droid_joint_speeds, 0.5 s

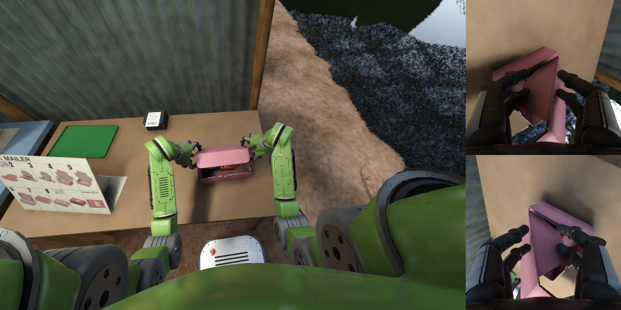R joints 3 -6 21 107 157 119 -59, 522 -145 150, 41 27 -87, -82 -30 -48, 44, tips 18 -30 147, 18 30 147, -18 31 147, -18 -30 147. L joints -3 -3 14 111 155 118 -53, 522 112 149, 41 -27 -87, 83 -29 48, 44, tips 18 30 146, 18 -30 146, -18 -31 147, -18 31 147. Torso joints 757. Base. Camera 100 -10 808, 52 -7 -85, -14 -99 0

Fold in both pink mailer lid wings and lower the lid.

[0.01, -0.03, -0.10, -0.04, 0.12, -0.23, 0.07, 0.65, 0.000, 0.000, 0.000, 0.000, 0.000, 0.000, 0.000, 0.000, 0.000, 0.000, 0.000, 0.000, 0.00, -0.04, -0.09, -0.04, 0.13, -0.24, 0.08, 0.65, 0.000, 0.000, 0.000, 0.000, 0.000, 0.000, 0.000, 0.002, 0.000, 0.000, 0.000, 0.000, 0.000, 0.000, 0.000, 0.000]
